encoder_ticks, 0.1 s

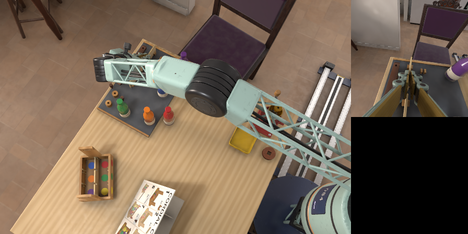R joints -2 75 52 -48 64 -63, 1078 -187 73, 2 -67 -74, -100 -2 0, 4. Torso joints 176. Base. Camera 585 357 1276, 17 -28 -94, -86 -51 0
2023,2902,2635,1502,2778,1330,4,176,0,0,2048

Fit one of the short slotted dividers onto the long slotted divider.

2023,2891,2641,1503,2781,1327,0,176,0,0,2048
